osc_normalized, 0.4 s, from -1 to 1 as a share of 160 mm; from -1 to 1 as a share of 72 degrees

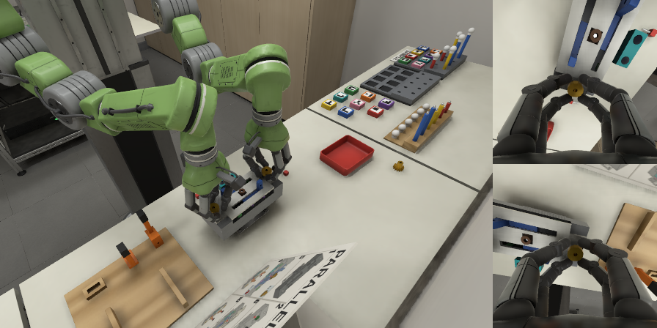R 517 -33 101, 0 0 -100, 27 -96 0, 10, tips 18 -13 147, 18 12 146, -18 11 146, -18 -12 146. L 517 128 101, 0 0 -100, -95 -31 0, 9, tips 19 13 147, 18 -12 146, -18 -12 146, -18 13 146. Base. Camera 857 -203 582, -56 45 -69, 66 75 -6

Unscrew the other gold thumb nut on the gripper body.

[-0.003, -0.003, 0.035, 0.000, 0.001, -0.055, 0.80, 0.000, 0.000, 0.000, 0.000, 0.000, 0.000, 0.000, 0.004, -0.002, 0.000, 0.000, -0.003, 0.001, -0.002, 0.032, 0.000, 0.001, -0.056, 0.82, 0.000, 0.000, 0.000, 0.000, 0.000, 0.000, 0.000, -0.002, -0.001, 0.000, 0.000, 0.000, 0.000, 0.000, 0.000]
